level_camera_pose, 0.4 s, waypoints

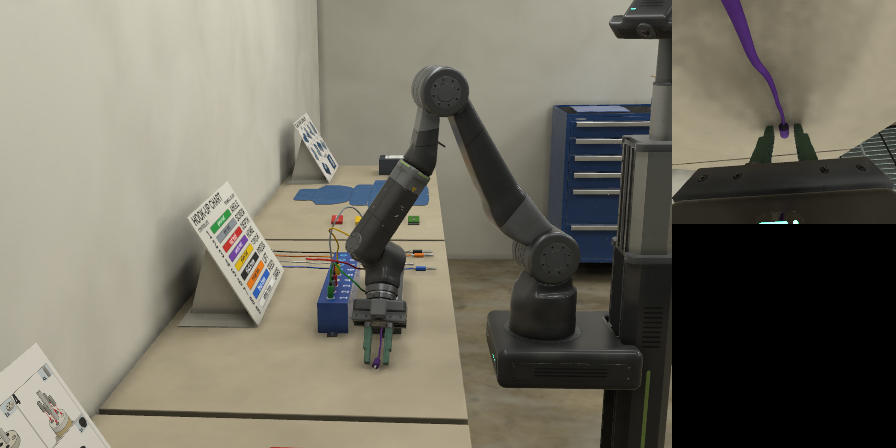R 68 672 1496, -11 77 -63, 98 0 -17, 28. Base. Camera 1487, -1 25 97, 100 2 0
R517668624489577437598500483028 B500500500

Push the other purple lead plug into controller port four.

R517668624489577437598500482000
